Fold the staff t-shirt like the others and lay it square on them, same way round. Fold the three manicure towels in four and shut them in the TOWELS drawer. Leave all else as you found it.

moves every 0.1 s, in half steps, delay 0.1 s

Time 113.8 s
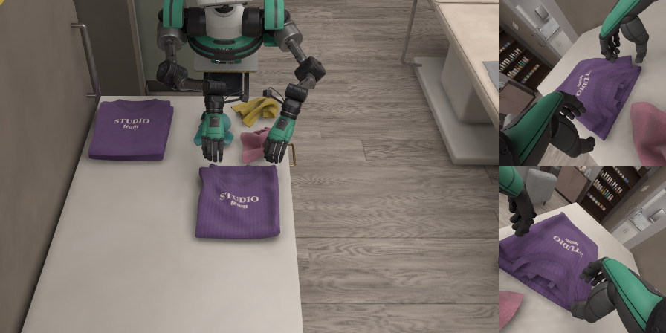C542 R473815617500600493499493400049t515515625i521579625m504580625r487580622l473582609e427796710 L521815616496600494551507586050t515485624i521421625m504421625r488420622l473418609e560795714

R500506492i500505500m500505500r500505500 L494506493i500495500m500495500r500495500l500495500
R498512486l500504500e497488497 L490512486
R495520481t500498500e495484495 L487520481l500499500
R492526477e497484495 L485526481
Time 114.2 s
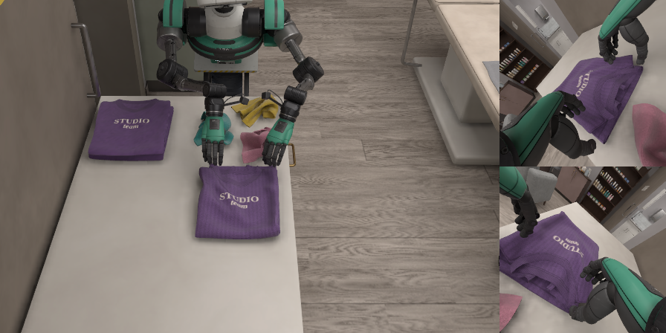C542 R473817615500600493499493400059t515510625i521584625m504584625r487584622l472586609e427795710 L520817614496600494551507586059t515490624i521416625m504416625r488415622l473413609e559795714

R495528481e500488498 L488528485498500499500
R497528486 L491530488
R498530492 L494530493
R500532498 L495532497
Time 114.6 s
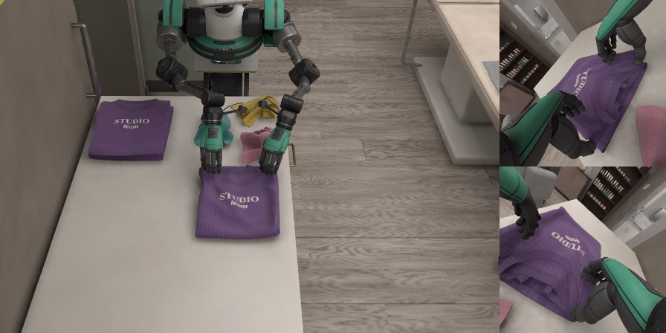C542 R472823611500600493499493400059t515510625i521584625m504584625r487585622l472587609e427792709 L517823611497600494551507586059t515490624i521416625m504416625r488415622l473413609e555796712

R500526498 L498526499500498500500
R500516498 L498518499
hold
R500502502
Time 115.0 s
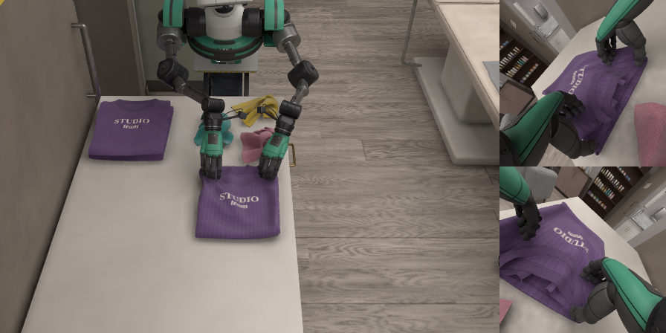C542 R472828610500600493499493400059t515510625i521584625m504584625r487585622l472587609e428794709 L517828610497600494550507586059t515490624i521416625m504416625r488415622l473413609e554798712

hold
hold
L500500500
R500502500 L500504500
R500504500 L500506500
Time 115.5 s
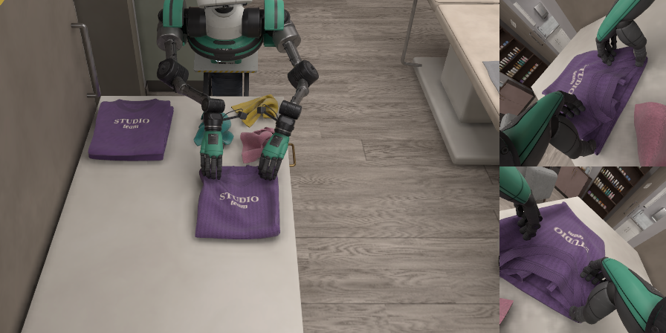C542 R472828610500600493499493400059t515510625i521584625m504585625r487585622l472587609e428794709 L517828610497600494550507586059t515490624i521416625m504416625r488415622l473413609e554798712

R500506500 L500508500
R500508500 L500506500
R500508500 L500506502
R500506500 L500508502
